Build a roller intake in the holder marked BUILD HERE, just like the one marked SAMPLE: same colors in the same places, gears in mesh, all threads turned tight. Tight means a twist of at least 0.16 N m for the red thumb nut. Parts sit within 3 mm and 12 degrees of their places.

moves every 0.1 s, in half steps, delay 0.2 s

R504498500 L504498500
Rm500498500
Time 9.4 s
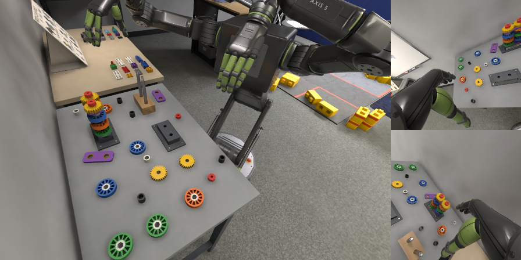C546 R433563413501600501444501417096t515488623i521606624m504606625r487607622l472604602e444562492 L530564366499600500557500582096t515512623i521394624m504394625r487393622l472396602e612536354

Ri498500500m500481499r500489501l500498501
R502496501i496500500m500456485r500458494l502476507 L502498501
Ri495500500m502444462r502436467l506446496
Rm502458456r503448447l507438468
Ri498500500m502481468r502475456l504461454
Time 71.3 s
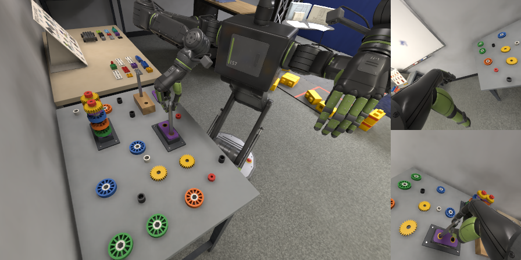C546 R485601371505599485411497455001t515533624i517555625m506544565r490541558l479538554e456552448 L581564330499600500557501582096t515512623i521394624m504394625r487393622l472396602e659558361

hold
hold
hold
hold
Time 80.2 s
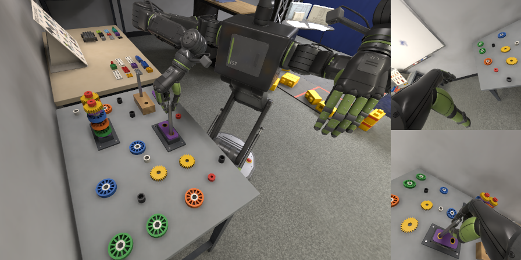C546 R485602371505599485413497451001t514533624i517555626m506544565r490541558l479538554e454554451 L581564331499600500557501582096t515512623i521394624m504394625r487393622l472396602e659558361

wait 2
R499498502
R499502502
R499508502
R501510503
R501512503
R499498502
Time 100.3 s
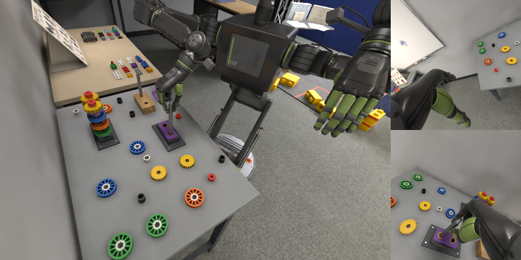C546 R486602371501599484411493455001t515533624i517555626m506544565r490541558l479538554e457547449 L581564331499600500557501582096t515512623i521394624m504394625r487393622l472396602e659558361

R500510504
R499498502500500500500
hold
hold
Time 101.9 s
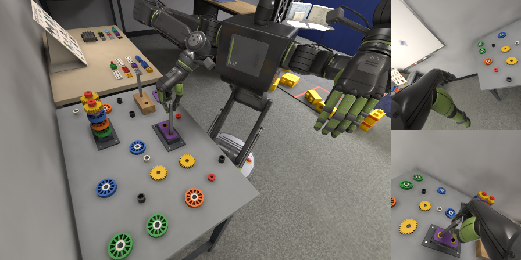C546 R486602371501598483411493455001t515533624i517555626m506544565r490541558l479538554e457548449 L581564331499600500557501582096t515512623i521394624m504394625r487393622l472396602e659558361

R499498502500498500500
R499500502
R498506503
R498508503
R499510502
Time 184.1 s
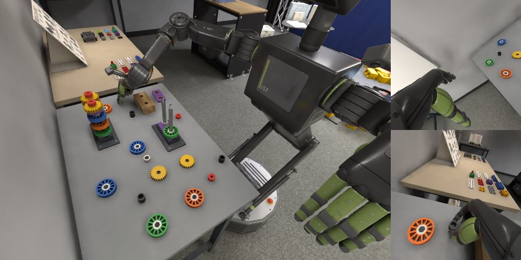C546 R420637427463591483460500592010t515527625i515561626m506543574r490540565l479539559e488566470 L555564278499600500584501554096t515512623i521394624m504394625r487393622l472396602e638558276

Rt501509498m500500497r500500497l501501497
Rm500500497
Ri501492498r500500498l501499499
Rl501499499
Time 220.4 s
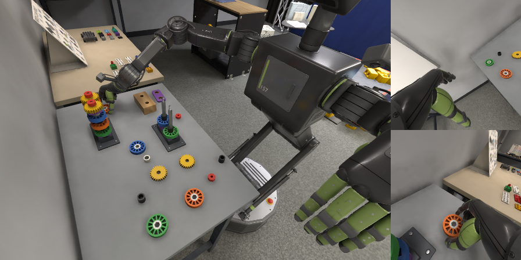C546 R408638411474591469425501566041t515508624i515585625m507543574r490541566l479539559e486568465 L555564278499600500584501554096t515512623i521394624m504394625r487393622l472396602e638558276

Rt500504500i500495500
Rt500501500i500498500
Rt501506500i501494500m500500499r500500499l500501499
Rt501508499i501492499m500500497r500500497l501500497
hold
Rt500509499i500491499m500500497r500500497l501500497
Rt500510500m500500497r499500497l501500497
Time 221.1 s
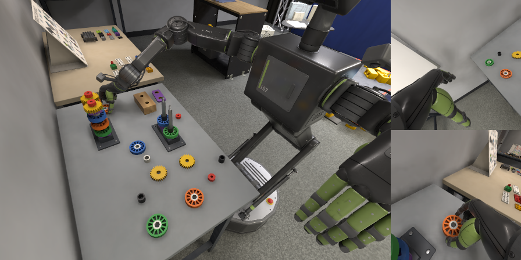C546 R408638411474591469425501566036t515511624i515581625m507543573r490541565l479539558e486568465 L555564278499600500584501554096t515512623i521394624m504394625r487393622l472396602e638558276

Rm500500497
Rm500500497r500500497l500500498
Rm500500497l501499500
Rt501509499
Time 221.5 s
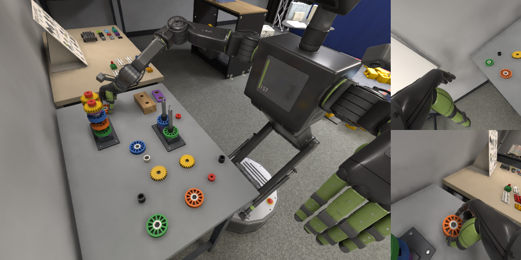C546 R408638411474591469425501566035t515512624i515580625m507543569r490540561l480539555e486568465 L555564278499600500584501554096t515512623i521394624m504394625r487393622l472396602e638558276

hold
Rl501500500
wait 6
R511478497500502500500
R526458492500506500500
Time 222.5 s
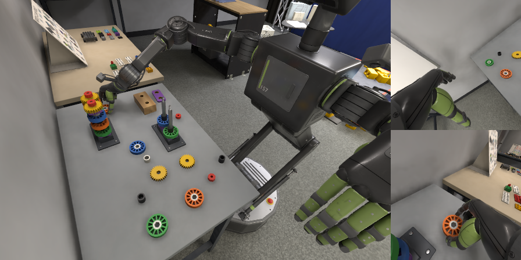C546 R408638411474591469425501566035t515512624i515580625m507543566r491540559l480538554e486568465 L555564278499600500584501554096t515512623i521394624m504394625r487393622l472396602e638558276

R542440486500512500500
R556432481502518501500
R566426477502522501500
R570424475500522500500e502458485
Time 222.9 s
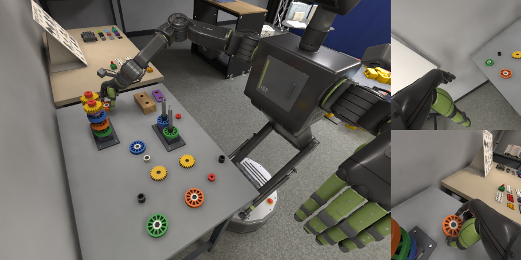C546 R413631409472591470428500570035t515512624i515580625m507543566r491540559l480538554e487565467 L555564278499600500584501554096t515512623i521394624m504394625r487393622l472396602e638558276

R570424475500522500500
R571424476501524498500
R574426475501524498500
R575428473500522500500
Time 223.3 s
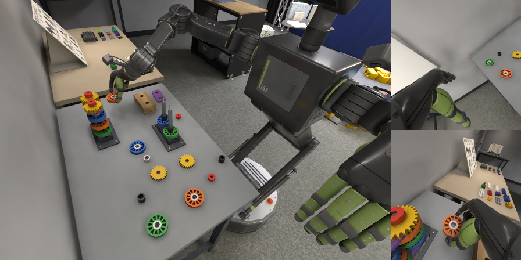C546 R427614404466591476441499581035t515512624i515580625m507543566r491540559l480538554e487556465 L555564278499600500584501554096t515512623i521394624m504394625r487393622l472396602e639558276

R579434471501522498500e507450458
R583440469501524498500e517430449
R587448469501524498500e526420443
R593456468501522498500e535416439
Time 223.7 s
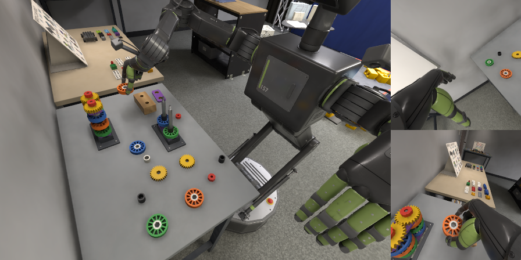C546 R443599399463591482455499590035t515512624i515580625m507543566r491540559l480538554e488547458 L555564278499600500584501554096t515512623i521394624m504394625r487393622l472396602e638558276

R595466467500524500500e543418435
R595476467498524499500e542436432
R594490469499522497500e539450432
R589500470501520498500e536462433
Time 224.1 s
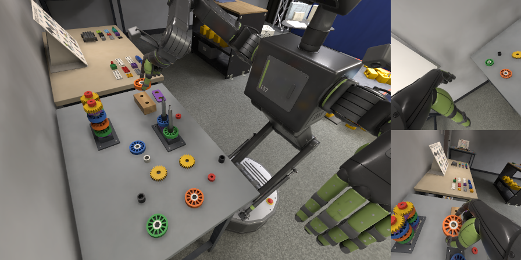C546 R462590392460591489472499596035t515512624i515580625m507543566r491540559l480538554e496530445 L556564278499600500584501554096t515512623i521394624m504394625r487393622l472396602e638558276

R571506476501518498500e526478446
R553510483499514497500
R531508491498508499500
R518504497498504499500
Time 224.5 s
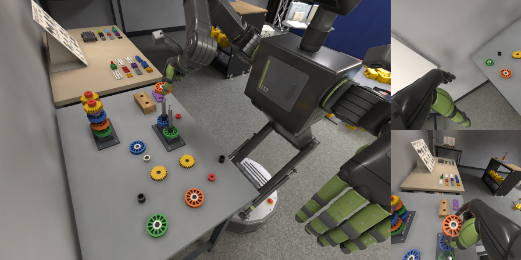C546 R481589385459591496487499599035t515512624i515580625m507543566r491540559l480538554e503521432 L556564278499600500584501554096t515512623i521394624m504394625r487393622l472396602e638558276

hold
R504500500
hold
hold
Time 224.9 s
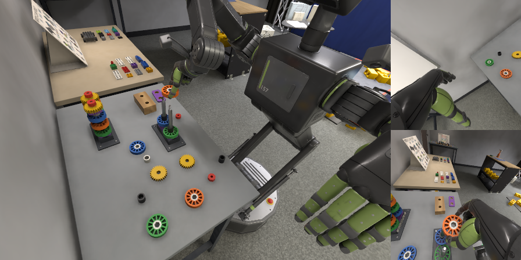C546 R486590384459591497491499600035t515512624i515580625m507543566r491540559l480538554e504521429 L556564278499600500584501554096t515512623i521394624m504394625r487393622l472396602e638558276

hold
hold
R500498504
R499498506
hold
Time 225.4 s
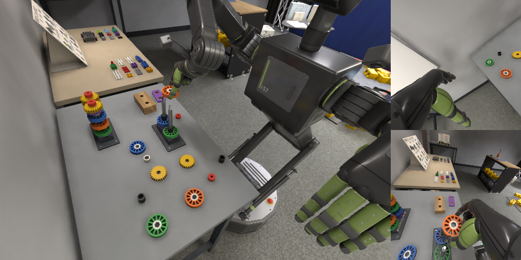C546 R486591384459591497491500600035t515512624i515580625m507543566r491540559l480538554e504521429 L556564278499600500584501554096t515512623i521394624m504394625r487393622l472396602e638558276

hold
hold
R501500479
R504504455
R506510445
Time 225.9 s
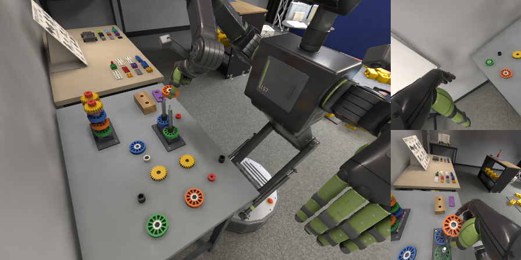C546 R485591384459591497491500600035t515512624i515580625m507543566r491540559l480538554e504521429 L556564278499600500584501554096t515512623i521394624m504394625r487393622l472396602e638558276

R504516451498498499500
R502524471
R500528493
R500528504
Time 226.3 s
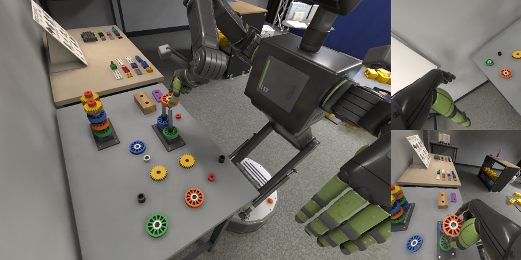C546 R486593373460591497491500600035t515512624i515580625m507543566r491540559l480538554e505524419 L556564278499600500584501554096t515512623i521394624m504394625r487393622l472396602e638558276

R501530506
R502538504
R502546501
R501560503e492526479
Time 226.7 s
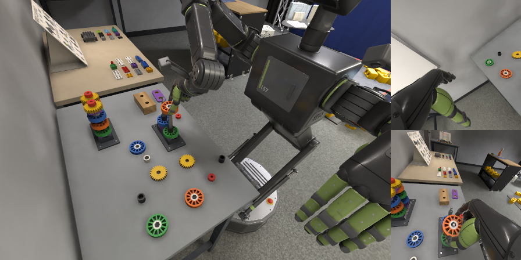C546 R486600372460591496490500600035t515512624i515580625m507543566r491540559l480538554e503528416 L556564278499600500584501554096t515512623i521394624m504394625r487393622l472396602e638558276

R501572503e491532476
R501564503
R501548503
R501524503
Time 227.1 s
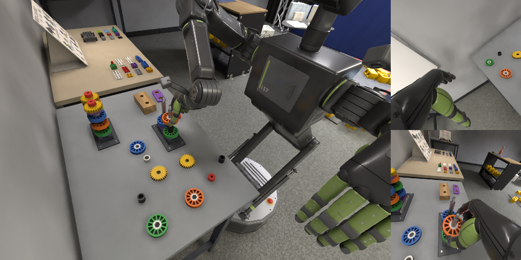C546 R486613372460591496490500600035t515512624i515580625m507543566r491540559l480538554e501534412 L556564278499600500584501554096t515512623i521394624m504394625r487393622l472396602e638558276

hold
hold
hold
Rt500507500i500493500l499500500
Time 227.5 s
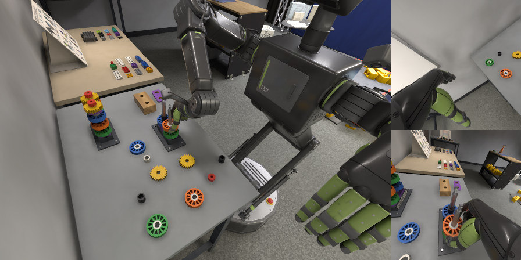C546 R486620372459591496490500599035t515512624i515581625m507543566r491540559l480538554e500537410 L556564278499600500584501554096t515512623i521394624m504394625r487393622l472396602e638558276

Rt500502500i500498500l499500500
Rt500499500i500501500l501500500
Rt500497500i500503500l501500500
Rt500495500i500505500
Rt500494500i501506500m500500504r500500502l500500503
Rt500496500m500500506r500500504
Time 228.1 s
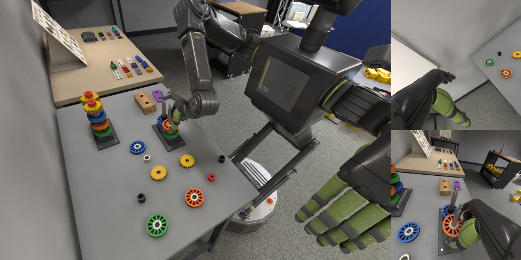C546 R486620372460591496490500599038t515510624i515583625m507543566r491540559l480538554e500537410 L556564278499600500584501554096t515512623i521394624m504394625r487393622l472396602e638558276

Rt500499500i500502500m500500506
R501494503m500500504r499500503
R501476503m500500503l500500501
R501454503r500500502
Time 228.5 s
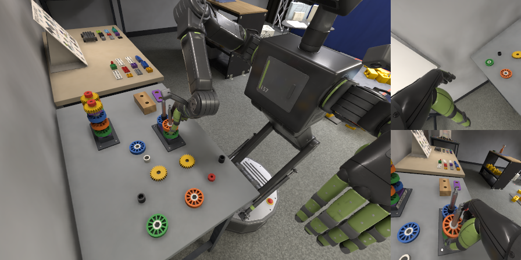C546 R486620372460591496490500600045t515505624i515588625m507543572r491540563l479538557e500537410 L556564278499600500584501554096t515512623i521394624m504394625r487393622l472396602e638558276

R499428502r500500502l500500501
R499410502r500500502l500501501
R501412503
R502426504l500501501
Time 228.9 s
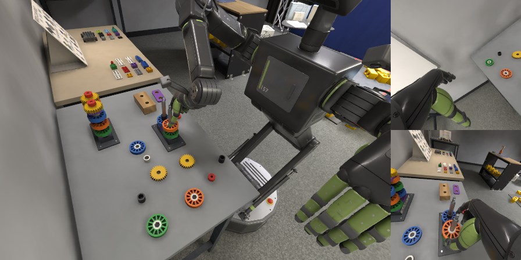C546 R486608372460591496490500600045t515506624i515588625m507543574r490540565l479538558e501533413 L556564278499600500584501554096t515512623i521394624m504394625r487393622l472396602e638558276

R511452497500496500500
R524480491500490500500
R544508482502484501500e519490477
R561528474502478501500
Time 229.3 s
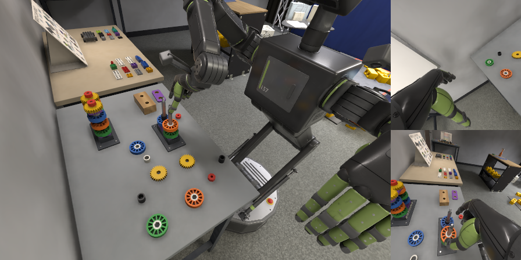C546 R488595371460592495488501599045t515506624i515588625m507543574r490540566l479539559e505526417 L556564278499600500584501554096t515512623i521394624m504394625r487393622l472396602e638558276

R575542469500472500500
R581550468498468499500
R581552468500468500500e513528445
R579552467501468498500e498556442
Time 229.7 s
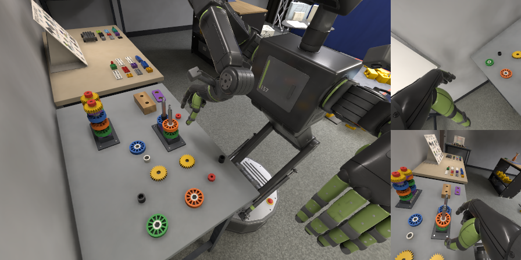C546 R502602364461591488470500595045t515506624i515588625m507543574r490540566l479539559e509525410 L556564278499600500584501554096t515512623i521394624m504394625r487393622l472396602e638558276

R579554467501468498500e489578442
R578556468498468499500e493592439
R575556469498470499500e499598441
R569554472498472499500e505602447
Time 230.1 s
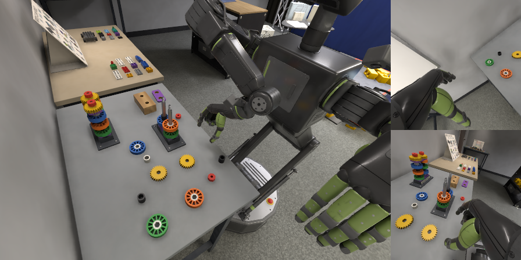C546 R520614356466592480447499585045t515506624i515588625m507543574r490540566l479539559e509536398 L556564278499600500584501554096t515512623i521394624m504394625r487393622l472396602e638558276

R554546477498478499500e508584460
R537536485500486500500e510560473
R520524494e509542482
R510514499e502528492
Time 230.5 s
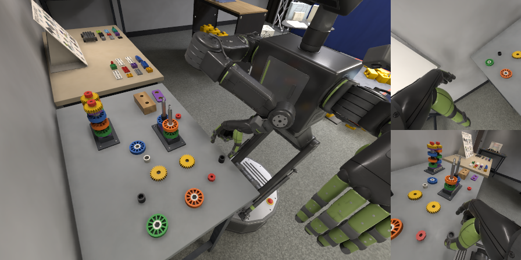C546 R534625350471592473433500574045t515506624i515588625m507543574r490540566l479539559e510557387 L556564278499600500584501554096t515512623i521394624m504394625r487393622l472396602e638558276

hold
R501500503
hold
hold
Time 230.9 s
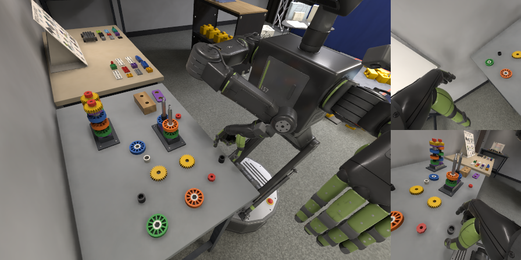C546 R536628349471592473432500573045t515506624i515588625m507543574r490540566l479539559e511563384 L556564278499600500584501554096t515512623i521394624m504394625r487393622l472396602e638558276

R500518500498498499500t499506500i500494500e499516497
R500536500497498501500t499512500i500488500e501538494
R501542503i500488500e500542496
R501536503t501500500i500498500e503538495
R502520501t501503500i501496500m500500499r500500499l500500499
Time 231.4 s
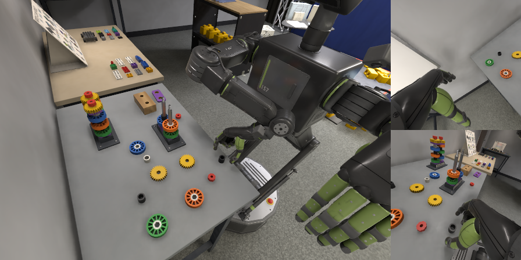C546 R536632348471592472431501572037t515511624i515583625m507543574r490540566l479539559e510567384 L556564278499600500584501554096t515512623i521394624m504394625r487393622l472396602e638557276

R501504503t500502500i500497500m499500500r500500501l501500500
Rr500500501
Rt499500500i500499500l500500501
Rt500504499i500495499m500500499r500500499l500500499
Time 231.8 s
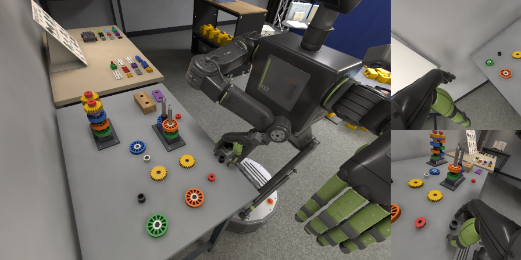C546 R536638348471592472431500572028t515516624i515575625m506543574r490540566l479539559e511572384 L556564278499600500584501554096t515512623i521394624m504394625r487393622l472396602e638557276

Rt500504500i500495500m500501501r500500499l500500501
Rt500505500
Rt500504500i500497500l500500501
Rt500504500i500495500
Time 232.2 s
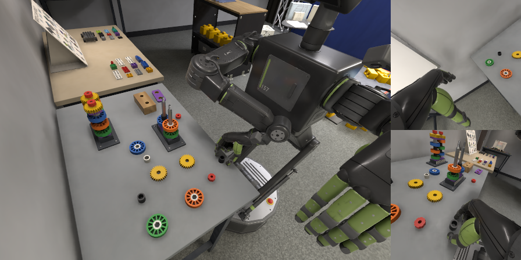C546 R536637349471592472431501572021t515520624i515571625m506543574r490540566l479539559e510572384 L556564278499600500584501554096t515512623i521394624m504394625r487393622l472396602e638557276

Rt500504500
Rt500504500i500496500
Rt500504500i500495500
Rt500504500
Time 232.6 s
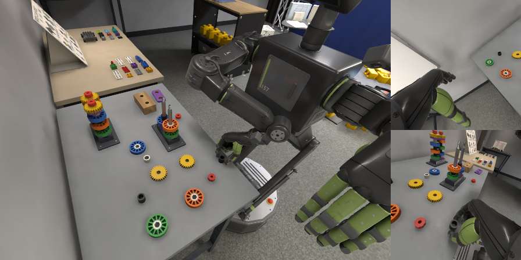C546 R536637349471592472431501572015t515525624i515566625m506544574r490540566l478539560e510572384 L556564278499600500584501554096t515512623i521394624m504394625r487393622l472396602e638557276

Rt500504500i500495500
Rt500499500i500499500
Rt500504499i500495499m500500499l501500499
Rt501507498i501493497m500500497r500500497l501500497
Ri501493498
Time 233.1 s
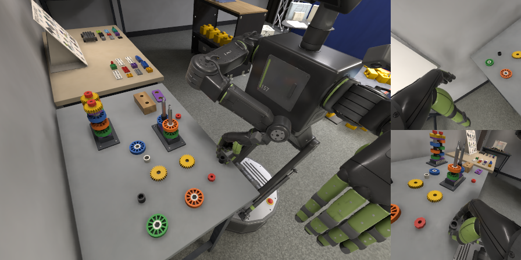C546 R536637349471592472431501572010t515528625i515563626m506544575r490540566l478539560e510572384 L556564278499600500584501554096t515512623i521394624m504394625r487393622l472396602e638557276

Rt500508498i501493498m500500497r500500497l501500497
Rm500500497r500500497l501500497
Rm500500497
Rr500500498
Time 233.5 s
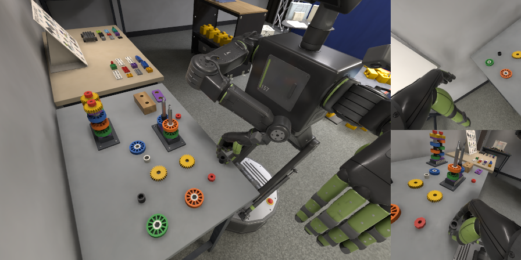C546 R536637349471592472431501572009t515529624i516562625m506544572r490540563l479539557e510572384 L556564278499600500584501554096t515512623i521394624m504394625r487393622l472396602e638557276

Rl501499499
Rm500500499
Rt501507499
hold
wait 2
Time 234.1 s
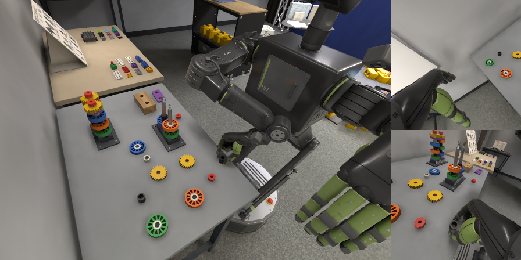C546 R536637349471592472431501572009t515529624i516562625m506544569r490540560l480538554e510572384 L556564278499600500584501554096t515512623i521394624m504394625r487393622l472396602e638557276

hold
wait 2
R493478507500502500500
R484454511500504500500e491458511
R470434519500508500500e484434523
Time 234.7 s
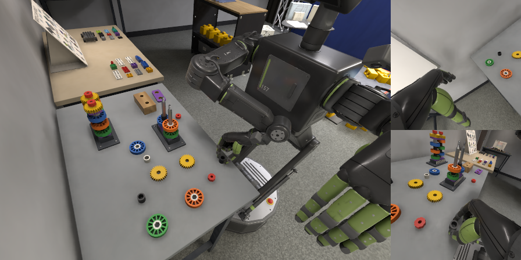C546 R536637349471592472431501572009t515529624i516562625m506544568r490540560l480538554e510572384 L556564278499600500584501554096t515512623i521394624m504394625r487393622l472396602e638557276

R459420524500512500500e479426534
R450412528500516500500e478422543
R446412530502516501500e481420550
R445414532502516501500e490414555
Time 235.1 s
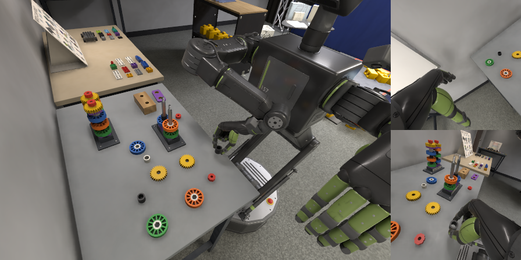C546 R529624352469591474435501576009t515529624i516562625m506544568r490540560l480538554e506559389 L556564278499600500584501554096t515512623i521394624m504394625r487393622l472396602e638558276

R442416533500516500500e502402562
R439420535500518500500e513398567
R433426536500516500500e519404568
R427438539500516500500e523418566
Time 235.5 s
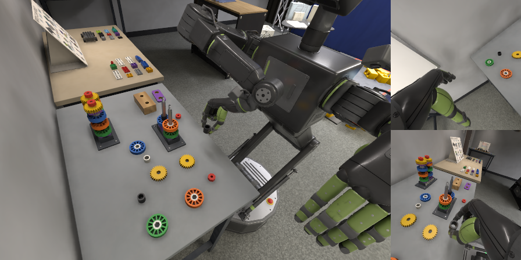C546 R517606358466592478445500584009t515529624i516562625m506544568r490540560l480538554e503540402 L555564278499600500584501554096t515512623i521394624m504394625r487393622l472396602e638558276

R425450541500516500500e516444562
R436468536502512501500e501476548
R450484528502508501500
R468492518499506502500
